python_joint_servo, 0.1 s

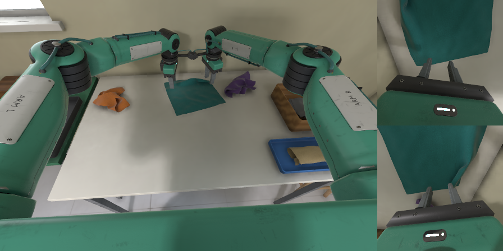R joints 89 14 -100 47 -85 77 -80, 802 -144 73, 7 2 -100, 92 39 7, 41. L joints 92 6 -108 49 101 -75 -57, 773 43 78, 6 -1 -100, -99 15 -6, 42. Torso joints 572. Head -3 53. Camera 132 -4 574, 60 -3 -80, -5 -100 0
right.servo_j([1.546, 0.245, -1.748, 0.819, -1.487, 1.348, -1.398])
right.gripper.move(0.041)
left.servo_j([1.611, 0.101, -1.887, 0.860, 1.767, -1.306, -0.990])
left.gripper.move(0.042)
torso.move(0.572)
head.move(-0.050, 0.923)

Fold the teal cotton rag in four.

right.servo_j([1.553, 0.289, -1.743, 0.887, -1.478, 1.379, -1.521])
left.servo_j([1.631, 0.135, -1.885, 0.989, 1.770, -1.316, -0.972])
